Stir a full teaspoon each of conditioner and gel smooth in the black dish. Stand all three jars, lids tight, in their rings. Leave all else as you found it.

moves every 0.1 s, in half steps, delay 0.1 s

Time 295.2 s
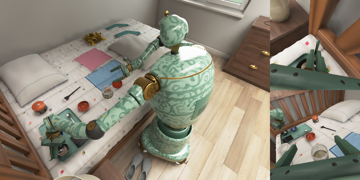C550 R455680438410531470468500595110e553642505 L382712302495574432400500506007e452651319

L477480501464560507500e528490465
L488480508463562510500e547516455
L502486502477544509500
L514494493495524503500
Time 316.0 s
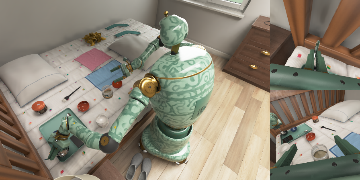C550 R455679438410531470468500595110e553642505 L384707299465565432411499545007e468657306

L541516507529434490500e459494530
L527508524518442494500e450480534
L509500535507456497500
L479496530500480500500
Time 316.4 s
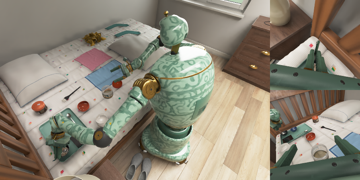C550 R455679438410531470468500595110e553642505 L390710303494576435400500510007e461656311

L454496515500506500500
L439498491502532500500
L439500479495554503500
L455488488471568512500
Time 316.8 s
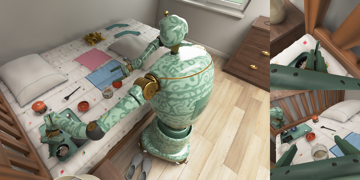C550 R455679438410531469468500595110e553642505 L380710304488576436402500519007e453651317

L476472505452572522500
L495474505460562522500
L510486492481546512500
L523496480498522502500
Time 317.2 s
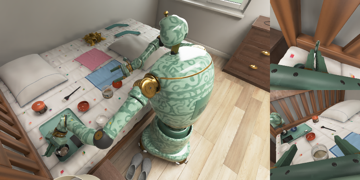C550 R455679438410531469468500595110e553642505 L376706304449555433420500560007e463654309

L531502478508496493500
L537510481519468486500
L536514485526456483500
L522508492517468489500
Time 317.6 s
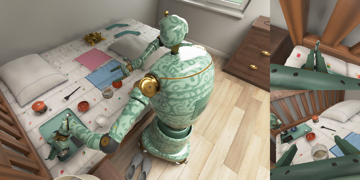C550 R455679438410531469468500595110e553642505 L382707300458563435416499553007e470657305

hold
hold
hold
L518506502513472497500
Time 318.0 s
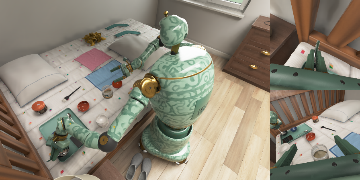C550 R455679438410531469468500595110e553642505 L384708299467568434411500545007e467657306

L533512507522444492500
L528510522518442494500
L512502531507458497500
L482498527500482500500
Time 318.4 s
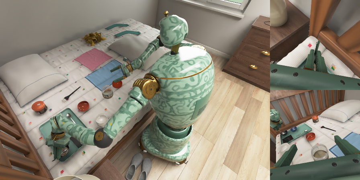C550 R455679438410531470468500595110e553642505 L389710303492576435401500511007e459656313

L456498515500506500500
L442498496500534500500e484480509
L440500485495554503500e513498486
L457488493475568513500e541514464
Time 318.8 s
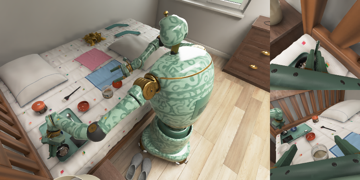C550 R455679438410531469468500595110e553642505 L379710304484575436403501524007e454652316

L476474509456572523500
L496474507462562525500
L510484494480546516500
L520496482498522502500
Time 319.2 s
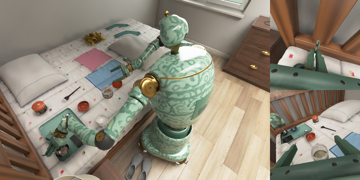C550 R455679438410531469468500595110e553642505 L375707304446555436423500564007e464655308

L527504479510496490500
L533510481520468484500
L537516481526448483500
L539516492526438485500
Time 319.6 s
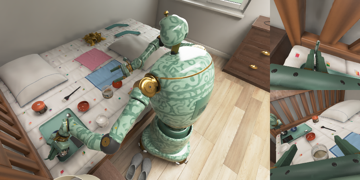C550 R455679438410531469468500595110e553642505 L381708300456564437418499557007e470657304

L540514503523434487500
L527506518516442493500e450482534
L509500526507458497500
L483496523500484500500
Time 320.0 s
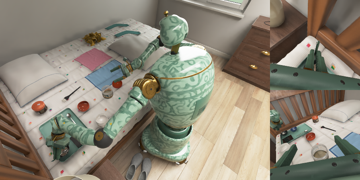C550 R455679438410531470468500595110e553642505 L387711302488576436402500518007e462657310

L458496513500510500500
L447498499498538502500
L444496492491558504500
L459486499472568514500
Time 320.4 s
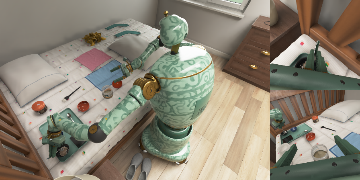C550 R455680438410531469468500595110e553642505 L379711304480574436405500531007e455652315

L477474511460570524500
L496476507468560524500
L510486494482544517500
L518498481500516502500
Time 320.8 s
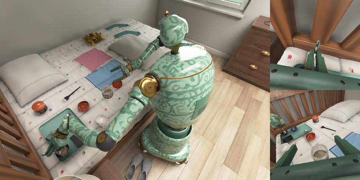C550 R455679438410531469468500595110e553642505 L375707305440554441430500571007e469656304

L525506477513492488500
L531512478520466482500
L535514481525446481500
L537514492524436485500
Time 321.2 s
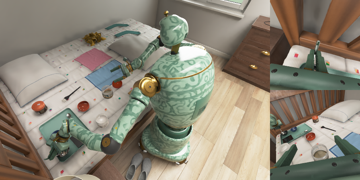C550 R455679438410531470468500595110e553642505 L381709300454565440420499560007e471657304

L538512502521434488500
L527506516514446493500e450482532
L509500524505462497500
L481496521500488500500
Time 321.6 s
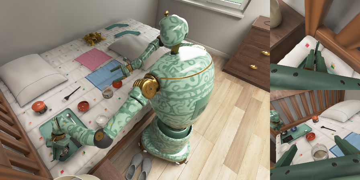C550 R455679438410531470468500595110e553642505 L387712302485576436403500523007e462656310

L462496514500514500500
L467502509502548498500
L484506509502570500500
L493502496500570502500
